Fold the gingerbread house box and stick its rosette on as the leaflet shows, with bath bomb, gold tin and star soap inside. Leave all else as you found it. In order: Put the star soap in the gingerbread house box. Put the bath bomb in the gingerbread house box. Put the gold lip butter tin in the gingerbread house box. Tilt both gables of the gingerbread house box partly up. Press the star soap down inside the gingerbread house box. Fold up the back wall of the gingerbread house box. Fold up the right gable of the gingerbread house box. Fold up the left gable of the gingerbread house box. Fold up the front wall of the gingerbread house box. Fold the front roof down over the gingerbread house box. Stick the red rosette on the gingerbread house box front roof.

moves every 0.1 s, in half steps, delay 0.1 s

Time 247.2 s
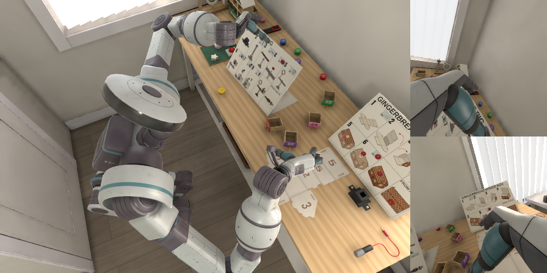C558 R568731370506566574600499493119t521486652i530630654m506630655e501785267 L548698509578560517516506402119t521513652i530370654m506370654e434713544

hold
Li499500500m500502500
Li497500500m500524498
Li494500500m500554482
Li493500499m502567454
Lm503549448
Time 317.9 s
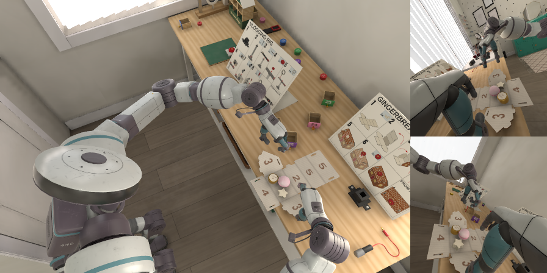C558 R571757330495594534516467593065t521500654i521616654m508554593e508765210 L553758392509597478430521568027t524474634i525409635m509446593e433744463

R474500505520530509500 L513496513491480501500
R471504507520532509500 L512496514490480499500
R471506507518532510500 L512496514488480500500
R472508509518530510500 L512494514488480500500
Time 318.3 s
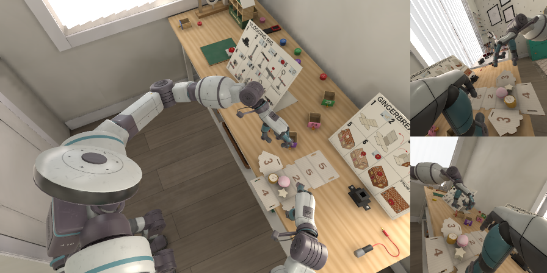C558 R565757332498587549542456580065t521500654i521616654m508554593e498771202 L556757395512595472420526554027t524474634i525409635m509446593e430745464

R472512509518530510500 L513496513488480500500
R472514509520532509500 L513496513490480499500
R473516510520532509500 L513496513490480499500
R476518511518530510500 L510494512489480502500
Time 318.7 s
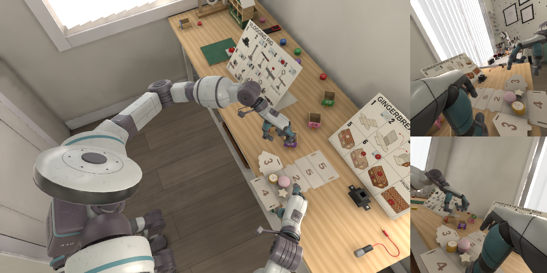C558 R559759334505580560561450561065t521500654i521616654m508554593e488779199 L559756397516593466413529539027t524474634i525409635m509446593e428746465

R479520511518530510500 L512494514489480502500
R480522510518532510500 L513496513488480500500e489498505
R482524509517532508500 L513496513488480500500
R486526507517532508500 L512496514488480500500
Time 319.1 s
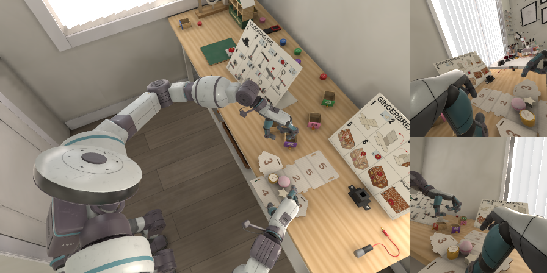C558 R555763336513572568577449539065t521500654i521616654m508554593e475794204 L562755400520590461408531523027t524474634i525409635m509446593e426747466

R489526505517530508500 L510496512490480499500
R494524502514526507500 L511496510491484501500
R497518502509520506500 L509496506493488500500
R500512500504510502500 L505498504
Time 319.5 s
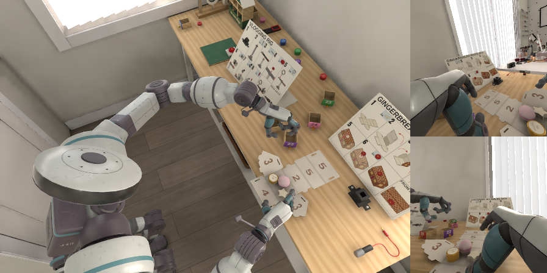C558 R553767337522565572585450519065t521500654i521616654m508554593e458809218 L564754402525587458406532510027t524474634i525409635m509446593e424747466

hold
hold
hold
R499500503
hold
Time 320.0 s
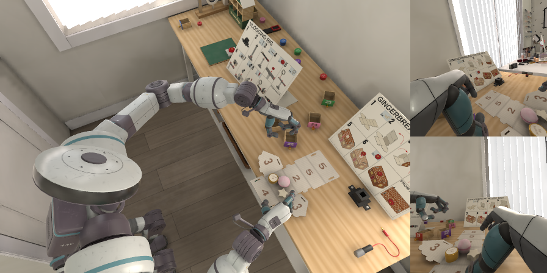C558 R553769337525564572586451514065t521500654i521616654m508554593e455812221 L565753402526587457406532507027t524474634i525409635m509446593e424748466

Lt500501501i500498503m500500501
Lt500507510i500489513m499498516
Lt501522519i502475519m498481543
Lt499532517i503468514m497444556
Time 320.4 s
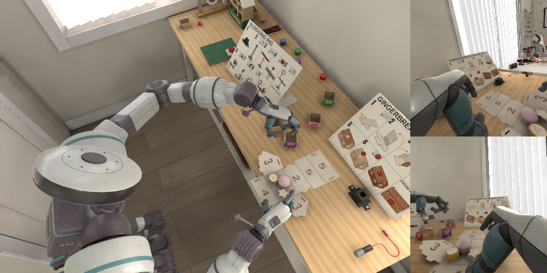C558 R553769337525564572586451514065t521500654i521616654m508554593e455812222 L565753402526587457406532507028t524475635i525408637m509446594e424748466

Lt498531508i505474505m498430543
Lt497518500m499444518
Lt498508498
Lm500491499
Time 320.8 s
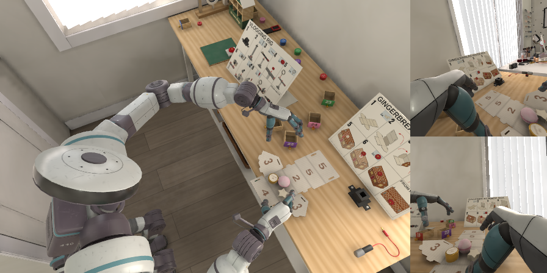C558 R553769337525564572586451514065t521500654i521616654m508554593e455812222 L565753402526587457406532507116t523512653i529371654m506379656e424748466

Lt499499500i501503501m500498499
R499502498 L503502501499498503500t499494501i500507501m500503499
R497504499 L510506501495494508500t500491501i500510501m500508500
R496508501501502502500 L517510501492492513500t500490501i500510500m500510500
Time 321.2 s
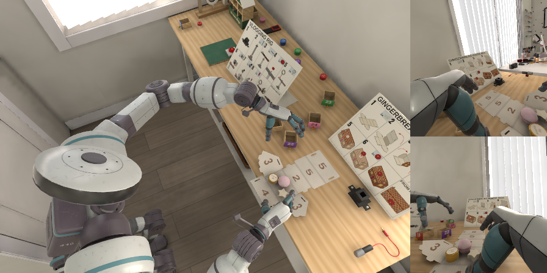C558 R553769337525564572586451514065t521500654i521616654m508554593e455812222 L565753402526587457405531507118t521511652i530374654m505372654e424748466

R498508501 L523512502489490517500t500490500i500510500m500511500
R500508500500500500500 L525512502488488518500t500489500i500510500m500511500
R500508500 L528512503487488520500t500489500i500511500m500511500
R500510500 L528512503487488520500t500489500i500511500m500511500
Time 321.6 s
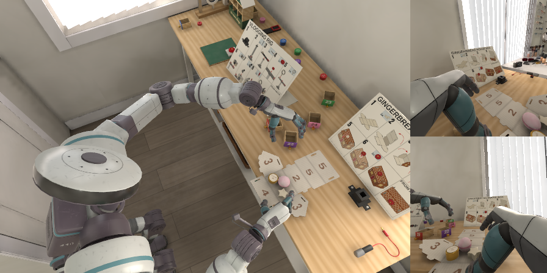C558 R553770337525564572586451514065t521500654i521616654m508554593e453813222 L569755403519586452402521498091t521498653i530387655m506385654e429748464

R500508500 L529510505488488518500t500489500i500511500m500511500
R500508500 L528512503488488518500t500490500i500505500m500511500
R500506500 L529514505489488519500t500497500i500505500m500505500
R500506500 L529514505489488519500t500498500i500504500m500505500e533490485
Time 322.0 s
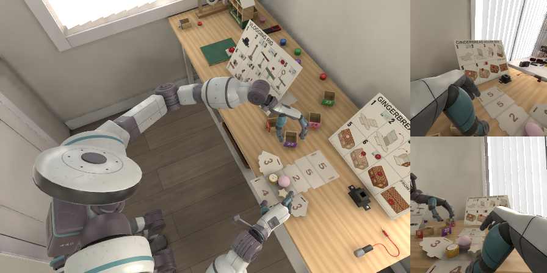C558 R553772337525564572586451514065t521500654i521616654m508554593e452813222 L575758403512583445401506488065t522485653i529400655m506399654e436748460

R500506500 L529512505488488518500t500498500e533488485
R500506500 L528514503488488518500t500497500
R500504500 L527514504489488519500t500493500i500505500m500502500
R500506500 L527516504489488519500t500499500i501500500m501500500
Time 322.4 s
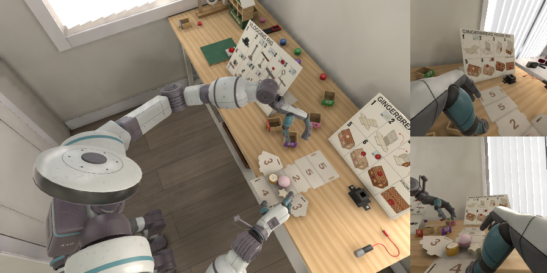C558 R553773337525564572586451514065t521500654i521616654m508554593e451813221 L581760404506578438402491480058t522482653i529404655m506404654e444746456

R500506500 L527516504488486518500t500499500i500499500m500499500
L524518504488486518500t500501500i500498500m500499500
R500504500 L521518503489488519500
L520520501489488519500
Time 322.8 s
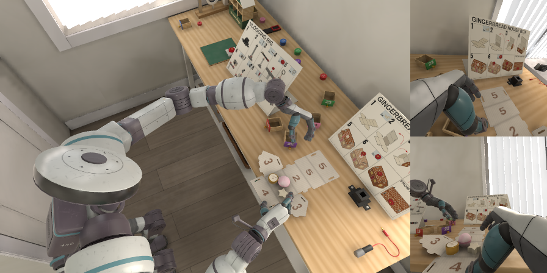C558 R553774337525564572586451514065t521500654i521616654m508554593e451813221 L586764404501572431407475473055t522480653i530404655m506404654e450745452

R499504498 L520522501488488518500
L517522501488488518500
R500502500 L514522500488488518500
R500502500 L511524498489488519500
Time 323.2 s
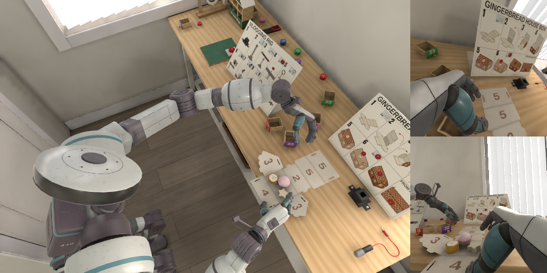C558 R553775337525564572586451514065t521500654i521616654m508554593e450813221 L590767404498566425413462469055t522480653i530404655m506404654e456745448

R500506500 L508526497489488519500
R500508500 L508522497489488517500
R500510500 L505518497492492513500
R500510500t500500499 L502510499494494509500
